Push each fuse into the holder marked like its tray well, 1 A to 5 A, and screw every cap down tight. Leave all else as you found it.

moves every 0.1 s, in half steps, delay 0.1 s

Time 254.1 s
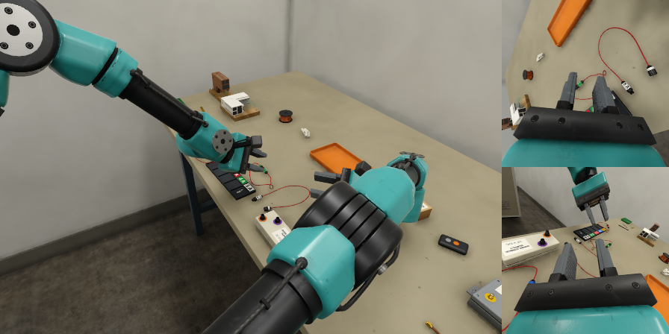C536 R532627404407500536531450581034 L501629428573560533485561422029

L491524475456458479500
L491524475459458479500
L491524475459458479500
L491526475458460478500
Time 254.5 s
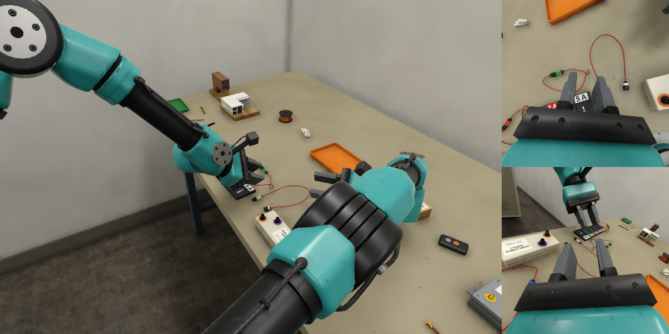C536 R532627404407500536531450581034 L499633423572559537517536408029

L494524476461462479500
L493520479467464482500
L494514485474474487500
L497510490483484491500
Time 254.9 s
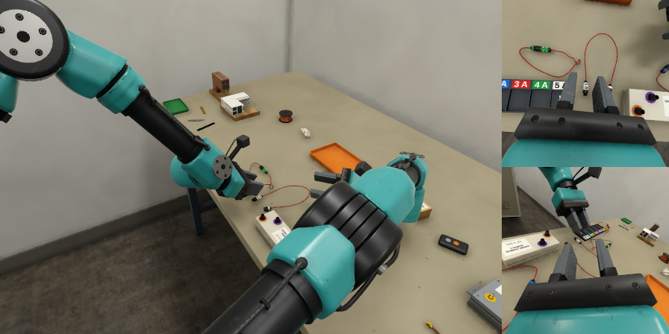C536 R532627404407500536531450581034 L497638418570559540546506411029

L498506497493492495500
hold
L500500500
hold
hold
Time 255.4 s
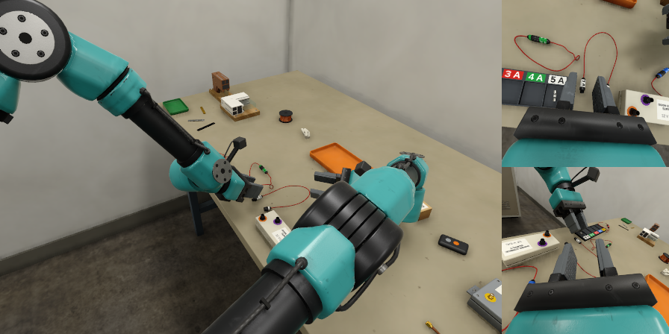C536 R532627404407500536531450581034 L497639417570559541551500414029

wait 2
L503504501500500500492
L506510503
L507520505
L506524503
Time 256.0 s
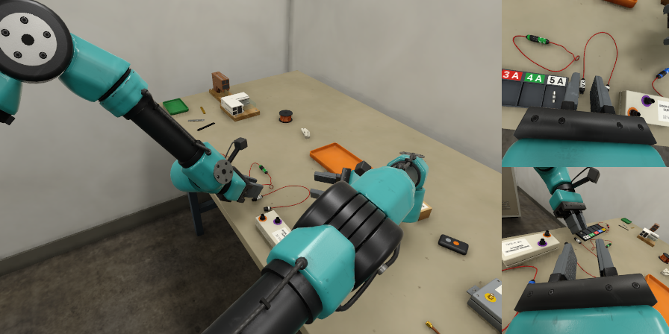C536 R532627404407500536531450581034 L498640417570559541551500414021

L504524503
L503522501
L501516502
L501508502
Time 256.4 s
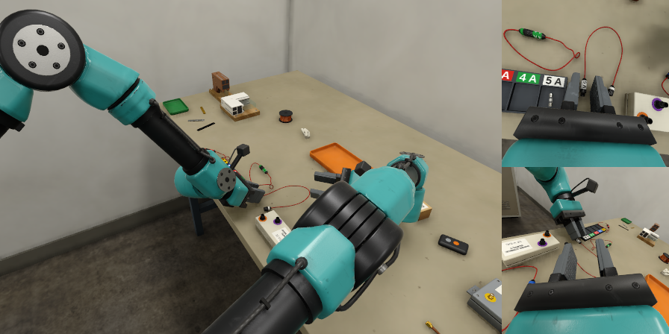C536 R532627404407500536531450581034 L499645418570559541551500414021

L500504500
hold
hold
L500502500500500500479
hold
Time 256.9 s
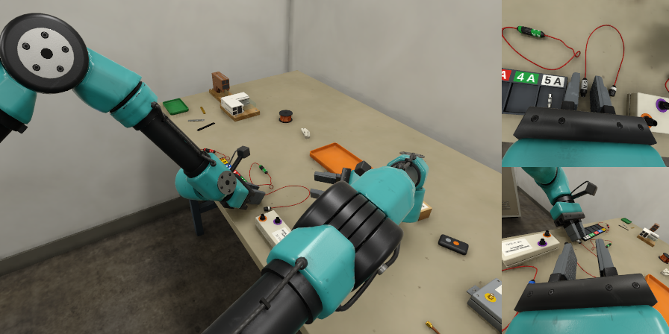C536 R532627404407500536531450581034 L499646418570559541551500414020

hold
hold
hold
hold
L500494500
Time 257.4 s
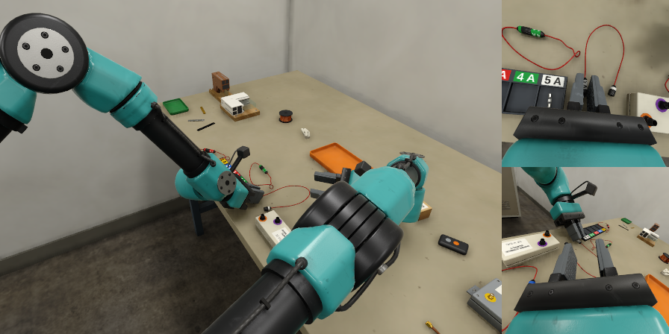C536 R532627404407500536531450581034 L499646418570559541551500414010

L502484499501502502500
L507470496504508503500
L514462492509516500500
L528456484516530500500
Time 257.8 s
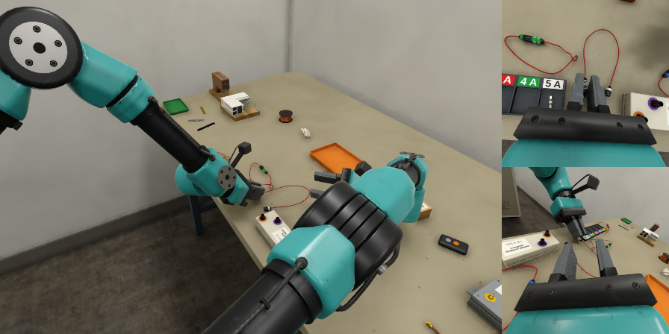C536 R532627404407500536531450581034 L500641417572558538545503411010

L540456478523542501500
L549456473530550500500
L551458472532554500500
L553456468534556499500
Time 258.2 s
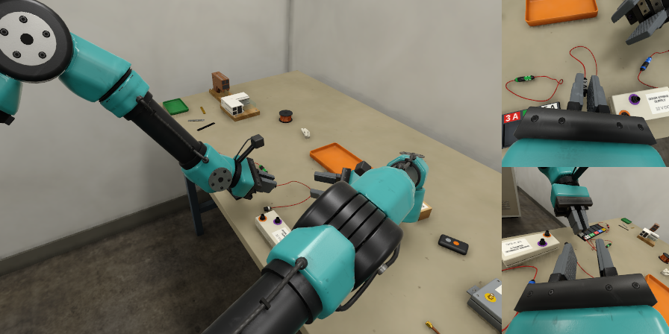C536 R532627404407500536531450581034 L510631412582553522511523403010

L553456468534556499500
L550462470531550499500
L547468474529544498500
L544480476520532498500
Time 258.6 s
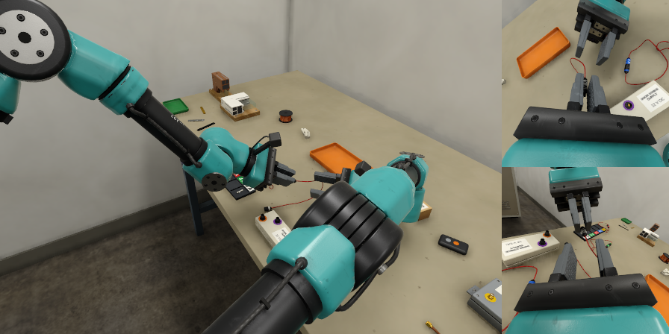C536 R532627404407500536531450581034 L520623406586550504479543412010

L536490482511518499500
L525498488505508497500
L515500494
L506500499500500500500
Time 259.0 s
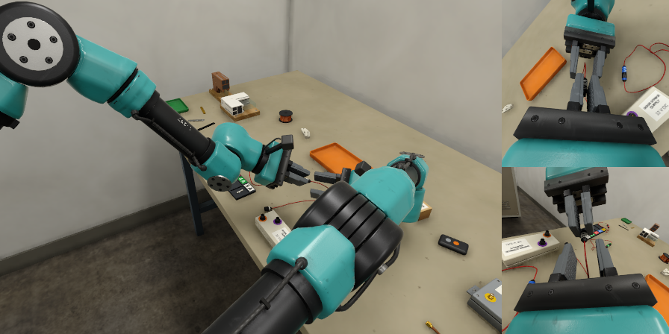C536 R532627404407500536531450581034 L527622402587549497469550419010

L503500501
hold
hold
hold
R497500502500498500488
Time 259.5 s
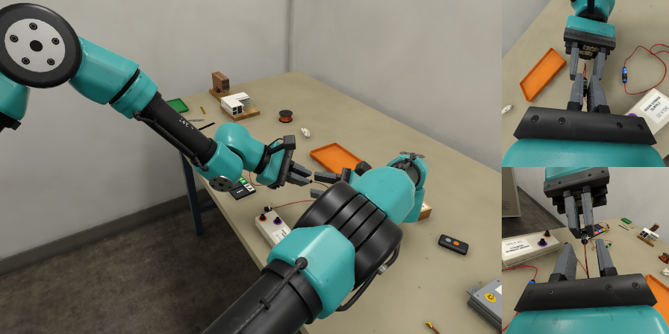C536 R532627404407500536531450581034 L528622402587549497469550419010

R492498502499496498500
R489498504499496498500
R489498504499496498500
R490500503
